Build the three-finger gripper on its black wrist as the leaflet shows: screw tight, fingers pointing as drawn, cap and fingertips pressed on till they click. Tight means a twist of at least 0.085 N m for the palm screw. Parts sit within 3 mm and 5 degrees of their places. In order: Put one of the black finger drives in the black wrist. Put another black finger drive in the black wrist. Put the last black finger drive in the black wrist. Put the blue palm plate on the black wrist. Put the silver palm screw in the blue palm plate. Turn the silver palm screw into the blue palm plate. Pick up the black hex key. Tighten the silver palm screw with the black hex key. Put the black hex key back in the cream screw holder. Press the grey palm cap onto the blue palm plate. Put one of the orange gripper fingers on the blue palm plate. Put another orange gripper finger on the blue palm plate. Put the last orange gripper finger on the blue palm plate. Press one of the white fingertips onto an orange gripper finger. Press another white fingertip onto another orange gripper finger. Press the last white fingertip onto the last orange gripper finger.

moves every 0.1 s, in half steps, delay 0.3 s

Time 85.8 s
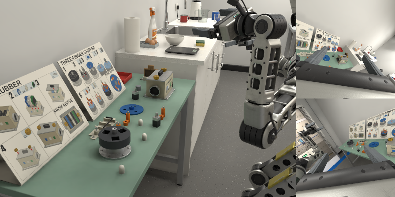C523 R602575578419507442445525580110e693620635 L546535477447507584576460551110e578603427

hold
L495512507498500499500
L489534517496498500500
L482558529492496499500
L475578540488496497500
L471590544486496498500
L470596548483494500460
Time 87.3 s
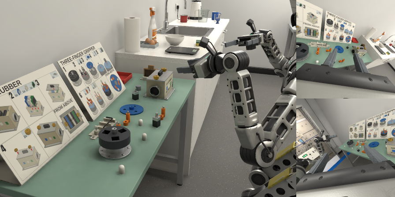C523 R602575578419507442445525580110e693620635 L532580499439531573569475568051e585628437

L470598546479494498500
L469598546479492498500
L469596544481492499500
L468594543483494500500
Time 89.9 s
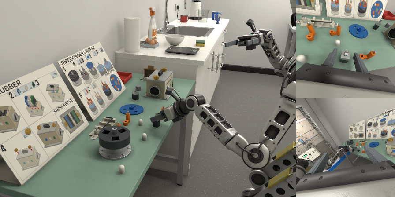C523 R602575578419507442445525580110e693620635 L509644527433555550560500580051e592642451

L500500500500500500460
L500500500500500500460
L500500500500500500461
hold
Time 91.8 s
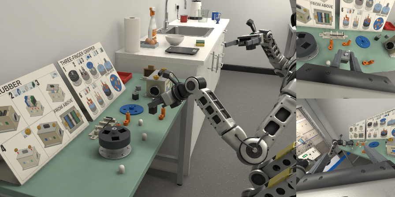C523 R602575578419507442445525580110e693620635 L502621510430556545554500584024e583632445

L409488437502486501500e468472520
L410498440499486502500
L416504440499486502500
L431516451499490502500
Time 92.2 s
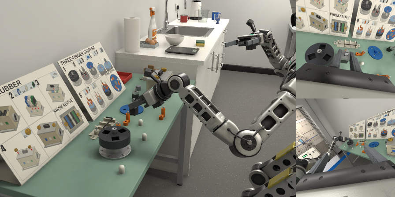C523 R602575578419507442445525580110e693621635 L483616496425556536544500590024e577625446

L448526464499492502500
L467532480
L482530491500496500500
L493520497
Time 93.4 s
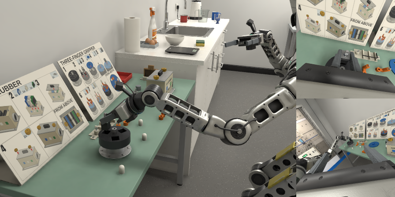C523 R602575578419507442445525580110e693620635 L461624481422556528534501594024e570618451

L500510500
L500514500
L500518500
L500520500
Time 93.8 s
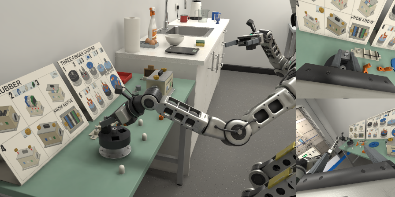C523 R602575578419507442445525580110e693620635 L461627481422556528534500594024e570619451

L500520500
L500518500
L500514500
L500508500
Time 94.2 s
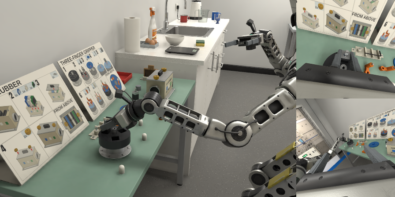C523 R602575578419507442445525580110e693620635 L461630481422556528534500594024e571620452

hold
hold
L500502500
L500500500500500500513
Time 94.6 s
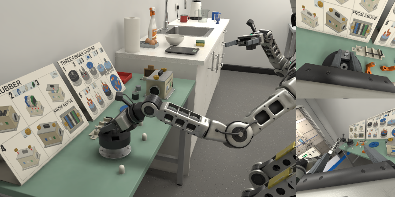C523 R603575578419507442445525580110e693620635 L461632481422556528534500594024e572621452

hold
hold
hold
L503496499
L508484497
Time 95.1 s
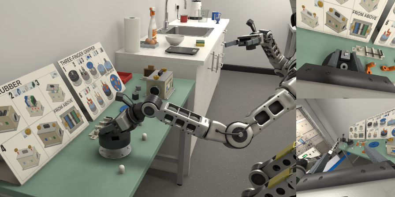C523 R602575578419507442445525580110e693621635 L461632481422555528534500594037e572621451

L516468493e504500491
L527448492500502500500e507498483
L540436497
L557444523500506500500
L571462553500510500500
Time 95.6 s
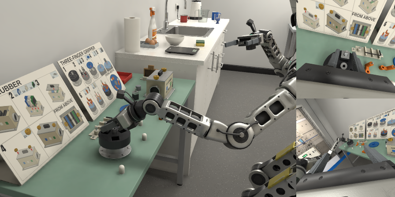C523 R602575578419507442445525580110e693620635 L462629480422555528534500594037e572621450

L578484575499514497500
L577496583499516497500
L574506588500518500500e515528510
L574508590500518500500e515530517
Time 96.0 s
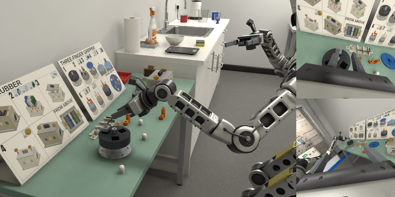C523 R602575578419507442445525580110e693620635 L472618483423555531537500593037e576622445

L574512590501520498500e512526518
L572512589501520498500
L572516589501520498500
L571514591500520500500
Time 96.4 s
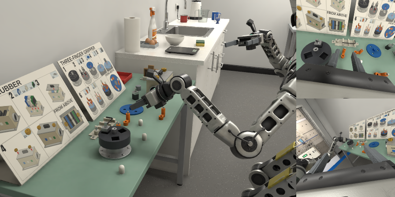C523 R602575578419507442445525580110e693620635 L490618503427556540548501587037e579628446

L571514591500522500500
L570516589500522500500
L570516589500522500500
L570516589500522500500e506522543
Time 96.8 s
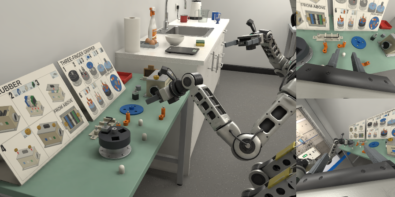C523 R602575578419507442445525580110e693620635 L506621522434556550561500580037e581632451

L570514589501522498500
L572516589501522498500
L570516589500520500500
L570516589500520500500
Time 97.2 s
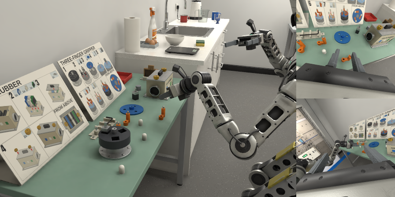C523 R602575578419507442445525580110e693620635 L519623538441556558571501570037e582636458

L571514587500520500500
L572516588500518500500
L572516588501518498500
L571514587501518498500
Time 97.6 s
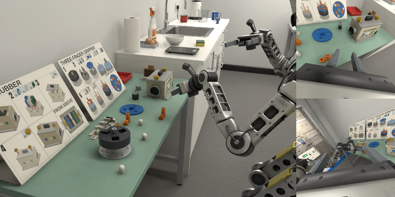C523 R602575578419507442445525580110e693620635 L536627560453556568582500557037e583639468

L569512584500516500500
L568510582502514501500e523506561
L560508570502512501500e521506554
L548508556500510500500e517502544
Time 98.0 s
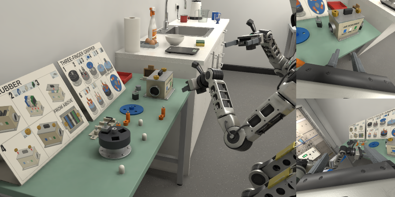C523 R602575578419507442445525580110e693620635 L551631578462557573589500546037e585641480

L535504540500506500500
L527504530500504500500
L515502517
hold
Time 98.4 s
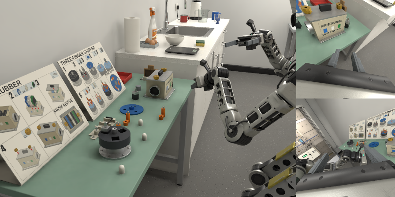C523 R602575578419507442445525580110e693621635 L564633593469556577593500538037e589642492

hold
hold
hold
R500498500
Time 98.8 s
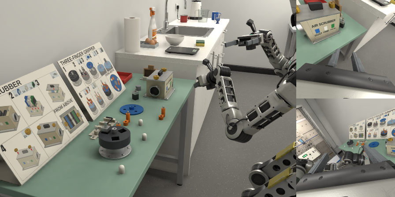C523 R602575578419507442445525580110e693620635 L568633598470556577593500536037e590642495

R500490500e500490500 L500490500e499490497
R500474500e500474500 L500474500e499474497
R500462500e500462500 L500460500e500460500
R500460500e503460499 L500460500e501458498
R500470500e503468499 L500470500e501466498
R500484500e503484499 L500486500e501484498
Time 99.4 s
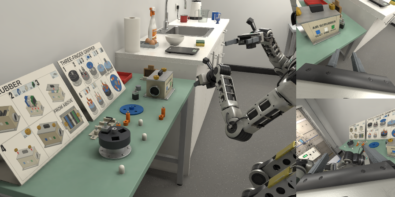C523 R602572578419507442445525580110e693618635 L568630598470556577593500536037e590639495

hold
L500500500
hold
hold
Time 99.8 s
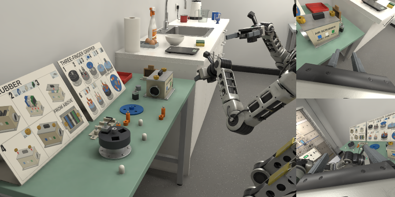C523 R602566578419507442445525580110e693611635 L568624597470556577593500536037e590632495

hold
B506500506
B518500518
B532501533
L494504500 B544502545
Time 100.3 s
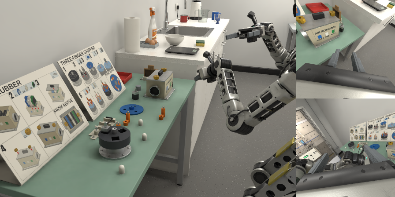C523 R602565578419507442445525580110e693611635 L568624597470556577593500536037e590632495

R496502498 B554503555
B560503561
R496500498 B563503565
B562504564
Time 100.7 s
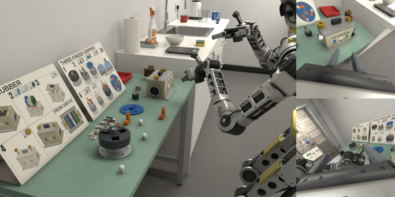C523 R583565577425507434437525574110e672611642 L546624593462556573589501546037e582632494

B559504560
B551503553
B541502543
B529501531
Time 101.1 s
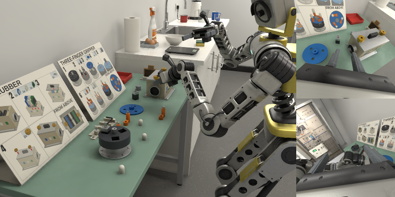C523 R549566571439507421424525560110e625611651 L510624579449556565579500562037e564632488

R504498502 B516500517
L503498503500500500500
hold
R504500502
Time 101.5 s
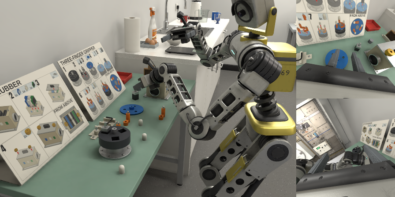C523 R528566563449507414418525551110e590611652 L489624567442556559571500570037e552632483

hold
hold
hold
L509496510505506504500
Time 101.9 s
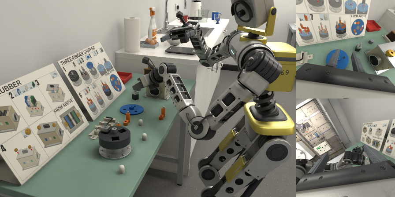C523 R529565563449507414417525551110e589611652 L489624567442556559571500570037e551632483

L515494521510514506514
L511498537514520508500
L499500549517524511500
L485498569517524511500
L475500583513522510500
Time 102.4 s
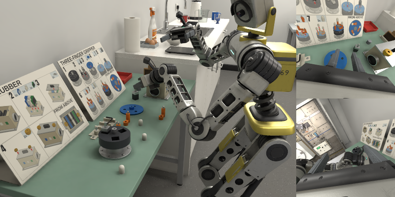C523 R529566564449507414417525551110e589611652 L491623569443553563574499567039e552633482

L487516585499508502500
L506532576488492493500
L511536554483484489500
L502536531485484490500e500486543
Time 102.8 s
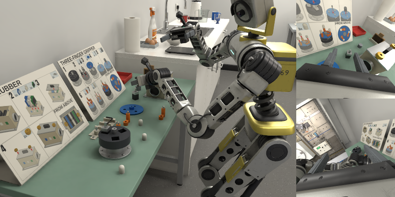C523 R529566563449507414417525551110e589611652 L488623583452541577584498554051e550631485

L498528516488486493500e481478516
L500520511491490496500e472474500
L498512504494494498500e476480495
Le483486493
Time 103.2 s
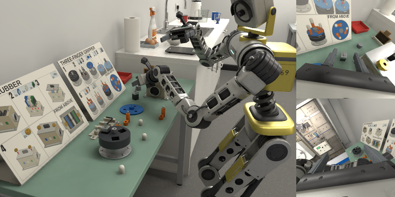C523 R529566564449507414417525551110e589611652 L489629595449550570581499559051e550628499

L500502500
hold
hold
hold
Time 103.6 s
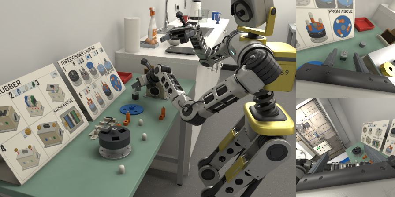C523 R529566564449507414417525551110e589611652 L488633597446556564577500564051e545624498

L494514504
L489526511
L487536516499502497500e494492509
L487536516e487486506
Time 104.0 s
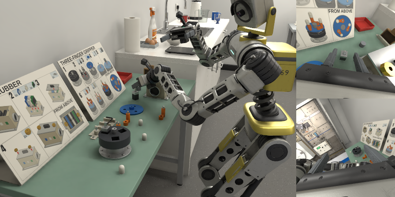C523 R529566563449507414417525551110e589611652 L488633597447555564577500564051e545624498

L488532513500500500500e491490505
L492524510e501496509
L494520509e503498508
L495516507
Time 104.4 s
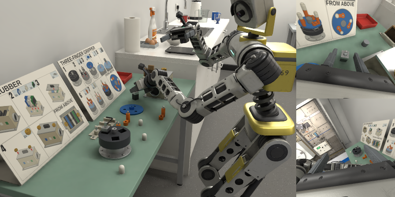C523 R529566564449507414417525551110e588611652 L485641600448556564577500564051e544622500

L497508503
hold
hold
L500500500500500500460
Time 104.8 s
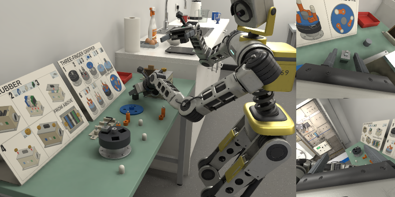C523 R529566564449507414417525551110e589611652 L484645601447556564577500564051e544622501

L500502500500500500460
L500502500500500500466
hold
hold
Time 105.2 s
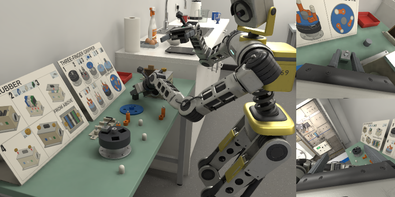C523 R529566564449507414417525551110e589611652 L484645602447556564577500564024e544622501

hold
L503488497
L506474491
L510456485
L517446474
L520436456500504500500
L515434435500506500500
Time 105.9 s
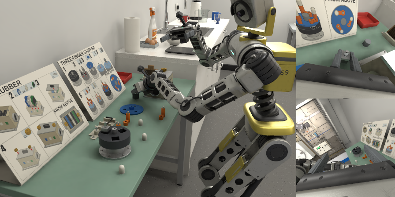C523 R529566564449507414417525551110e589611652 L485643601447556564577500564024e543622501

L505444418500508500500
L497456406500508500500
L491466399500510500500
L488472396500512500500
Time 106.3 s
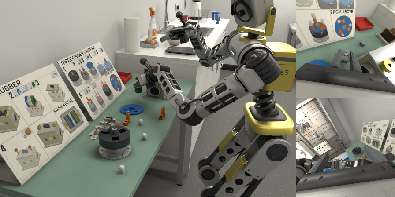C523 R529566564449507414417525551110e589611652 L489630592449556565578500562024e541621491

L486478395500514500500
L484480394500514500500
L484482394500512500500
L484482394500512500500
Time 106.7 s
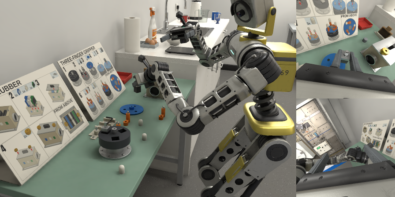C523 R529566564449507414417525551110e589611652 L487623571454556568583500556024e539620472

L484486394500514500500
L483486394500514500500
L482488396500514500500
L484490396500514500500
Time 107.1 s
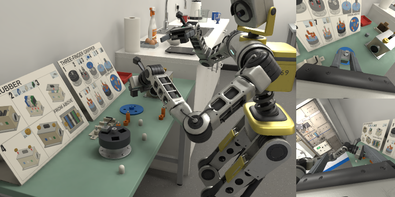C523 R529566564449507414417525551110e589611652 L485619551459556572587500549024e542615452

L484492394502514501500
L484494394500514500500
L482494396500514500500
L482496396500514500500
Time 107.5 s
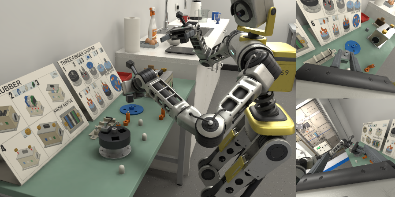C523 R529566564449507414417525551110e589611652 L481616526468556576592500539024e548609437

L483500394500512500500
L484502394500510500500
L483506398499510502500
L483512403499510502500
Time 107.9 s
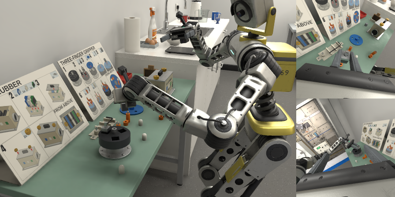C523 R529566564449507414417525551110e589611652 L478615506475556579595500530024e552605430

L485518419500508500500
L491524438498506499500
L494528461498504499500
L496528479
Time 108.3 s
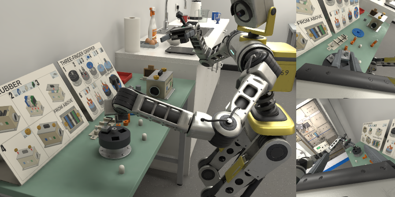C523 R529566564449507414417525551110e589611652 L474616481482556581598500522024e553602427

L497518490
hold
hold
hold
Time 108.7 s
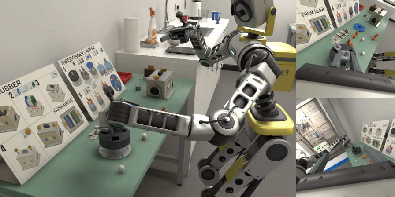C523 R529566563449507414417525551110e589611652 L472622472485556582598500518024e552602428

L500508500500502500500
L500514500
L500514500500502500500
L500512500
